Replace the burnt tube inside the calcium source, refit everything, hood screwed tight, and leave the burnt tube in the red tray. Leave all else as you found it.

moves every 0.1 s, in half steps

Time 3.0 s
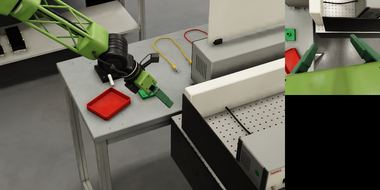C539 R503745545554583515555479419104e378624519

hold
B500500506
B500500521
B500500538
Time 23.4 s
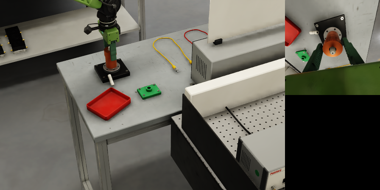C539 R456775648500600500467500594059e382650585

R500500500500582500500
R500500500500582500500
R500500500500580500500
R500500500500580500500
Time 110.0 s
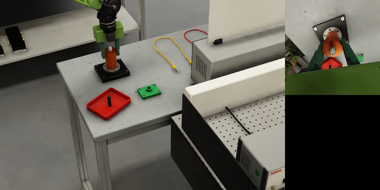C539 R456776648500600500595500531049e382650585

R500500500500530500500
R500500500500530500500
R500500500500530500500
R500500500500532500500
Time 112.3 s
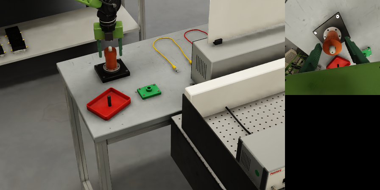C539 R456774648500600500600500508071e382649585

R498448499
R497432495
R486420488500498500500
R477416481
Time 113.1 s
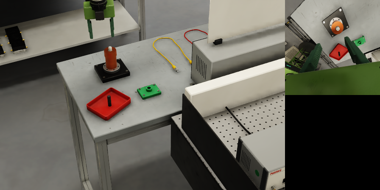C539 R450748642500600500599500510071e370636575

R495492496499498502500
R497494497
hold
hold
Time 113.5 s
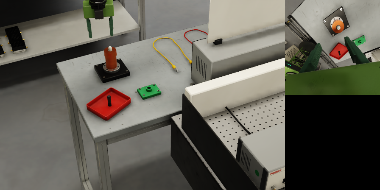C539 R449747642500600500599500511071e369635574

hold
hold
hold
hold
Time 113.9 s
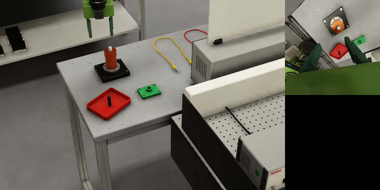C539 R449747642500600500599500511071e369635574

hold
hold
hold
hold
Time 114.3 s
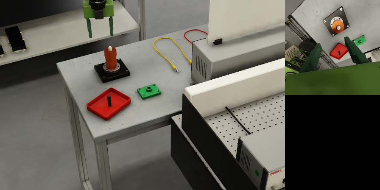C539 R449747642500600500599500511071e369635574

done
